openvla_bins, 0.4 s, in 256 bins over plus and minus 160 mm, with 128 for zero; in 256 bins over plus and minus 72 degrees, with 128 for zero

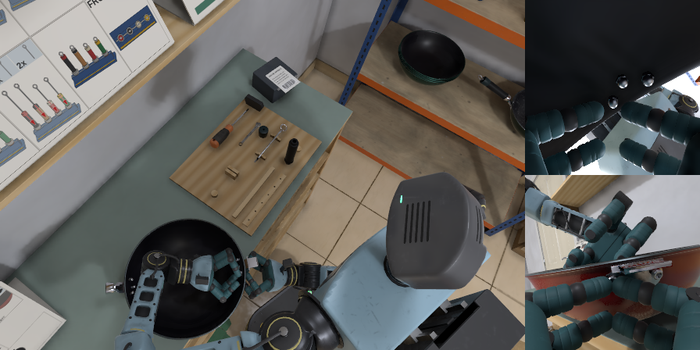R -63 270 1016, -92 -10 -39, -16 -80 58, 0, tips 19 -8 109, 19 8 109, -19 6 111, -19 -7 112. L -53 263 983, 96 15 24, 19 -96 -18, 12, tips 19 14 109, 19 -15 109, -19 -14 109, -19 14 109. Base. Camera 1090, 9 -46 -88

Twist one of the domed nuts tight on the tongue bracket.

128 128 128 128 128 128 0 128 128 128 128 128 128 128 128 128 128 128 128 127 116 133 54 116 89 27 128 128 128 128 128 128 128 128 128 128 128 128 128 128 128
